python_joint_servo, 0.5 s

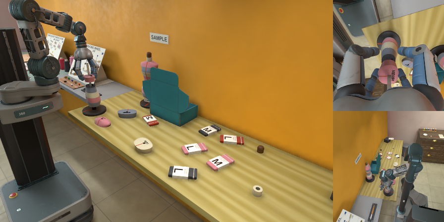R joints -58 -54 -14 134 24 65 57, 140 358 207, 20 -4 -98, 82 56 15, 73, tips 0 -44 158, 45 0 158, 0 48 158, -48 0 158. Torso joints 576. Base. Camera 1449 -173 634, -68 59 -44, 66 75 -1
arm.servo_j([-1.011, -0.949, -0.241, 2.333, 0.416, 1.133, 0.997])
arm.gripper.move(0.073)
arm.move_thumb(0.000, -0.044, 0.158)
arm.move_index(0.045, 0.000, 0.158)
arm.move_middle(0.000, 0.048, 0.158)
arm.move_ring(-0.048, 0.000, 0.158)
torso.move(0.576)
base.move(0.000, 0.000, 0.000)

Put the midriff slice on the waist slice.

arm.servo_j([-1.011, -0.931, -0.197, 2.396, 0.341, 1.026, 1.062])
arm.gripper.move(0.058)
arm.move_index(0.046, 0.000, 0.158)
arm.move_middle(0.000, 0.004, 0.140)
arm.move_ring(-0.004, 0.000, 0.140)
